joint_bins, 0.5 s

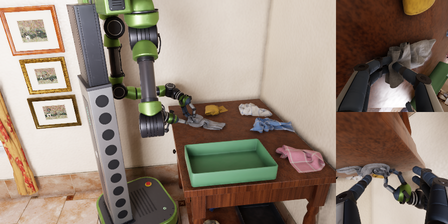R joints -69 -39 117 -66 -77 -17, 318 -64 824, 69 46 -56, -55 83 0, 89, tips 0 -54 146, 12 52 147, -12 53 147. L joints -10 -10 96 73 -58 96, 459 -1 789, 21 -51 -83, 32 -77 55, 0, tips 0 8 143, 12 -9 145, -12 -9 145. Torso joints 629. Base. Camera -327 -1252 1542, 39 81 -43, 89 -46 -5

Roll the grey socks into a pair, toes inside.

128 128 128 128 128 128 182 128 128 128 128 128 128 128 128 128 135 124 142 106 116 145 0 128 124 125 128 132 126 128 132 126 128 128 128 128
